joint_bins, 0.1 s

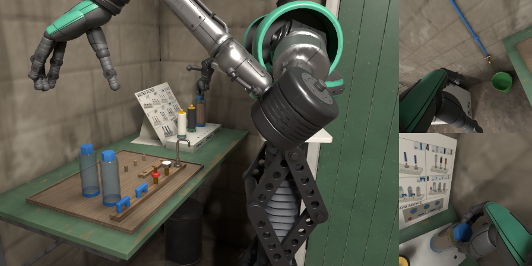R joints -6 51 42 73 22 -72 32, 297 -781 214, 1 0 -100, 31 -95 1, 33, tips 13 24 124, 24 71 125, 7 72 125, -10 41 59, -22 40 54. L joints 21 70 16 112 72 -96 15, 419 426 462, 0 0 -100, -100 0 0, 96, tips 15 12 123, 21 -106 124, 4 -106 125, -13 -107 122, -28 -104 102. Torso joints 433. Base. Camera 173 944 542, 7 -95 -30, -100 -8 1

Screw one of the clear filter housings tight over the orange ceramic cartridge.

128 128 128 128 129 129 126 55 128 130 128 128 128 128 128 128 128 128 128 131 128 128 130 129 128 127 128 128 128 128 255 128 128 128 128 128 128 128 128 128 128 128 128 128 128 128 128 128 128 128
